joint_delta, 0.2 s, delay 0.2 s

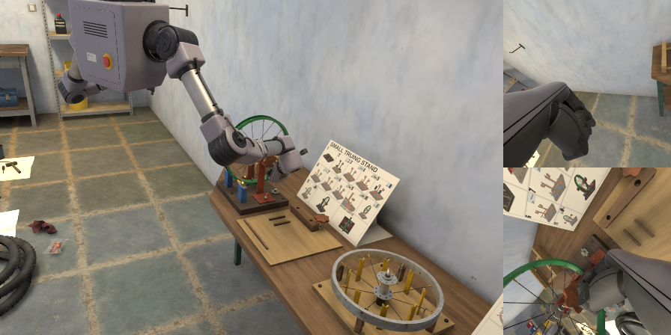R joints -13 43 94 95 -52 88, 429 -351 223, 45 90 -1, 22 -12 -97, 0, tips 32 57 86, 21 54 126, 5 45 82, -11 41 80, -27 41 78. L joints -5 39 126 17 -86 42, 440 420 361, 0 0 -100, -93 -37 0, 0, tips 21 -44 81, 20 -47 125, 5 -44 74, -11 -40 66, -27 -38 60. Torso joints 677. Base. Camera -774 -1124 871, 73 54 -42, 61 -79 6

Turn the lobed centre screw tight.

R497491506471501515501t489487494i500494498m500499492r500499486l500497481 L500501500500500501500t500500500i500499500m500500500r500500500l500501500 B500500500
